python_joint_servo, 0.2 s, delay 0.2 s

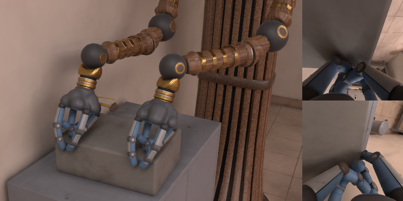R joints -13 37 24 59 -12 -65 30, 937 -245 104, 46 -2 -89, 70 -61 37, 0, tips 0 37 115, 22 8 182, 4 24 183, 21 1 137. L joints 4 44 -47 56 18 -64 -8, 905 -2 103, 43 -7 -90, -63 69 -36, 0, tips 0 -37 113, -20 -3 135, -13 -38 186, -30 -17 185. Torso joints 640. Camera 1855 454 722, -84 -39 -38, -44 90 3
right.servo_j([-0.220, 0.647, 0.415, 1.027, -0.202, -1.139, 0.521])
right.gripper.move(0.000)
right.move_thumb(0.000, 0.037, 0.115)
right.move_index(0.022, 0.008, 0.182)
right.move_middle(0.004, 0.024, 0.183)
right.move_ring(0.021, 0.001, 0.137)
left.servo_j([0.066, 0.760, -0.828, 0.975, 0.321, -1.125, -0.139])
left.gripper.move(0.000)
left.move_thumb(0.000, -0.037, 0.113)
left.move_index(-0.020, -0.003, 0.135)
left.move_middle(-0.013, -0.038, 0.186)
left.move_ring(-0.030, -0.017, 0.185)
torso.move(0.640)

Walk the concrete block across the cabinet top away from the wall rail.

right.servo_j([-0.251, 0.583, 0.416, 1.132, -0.173, -1.191, 0.504])
right.move_thumb(0.000, 0.035, 0.121)
right.move_index(0.007, -0.005, 0.174)
right.move_middle(-0.003, 0.006, 0.175)
right.move_ring(0.028, -0.001, 0.124)
left.servo_j([0.154, 0.643, -0.861, 1.188, 0.235, -1.206, -0.100])
left.move_thumb(0.000, -0.034, 0.122)
left.move_index(-0.026, 0.001, 0.123)
left.move_middle(0.004, -0.008, 0.175)
left.move_ring(-0.006, 0.006, 0.174)
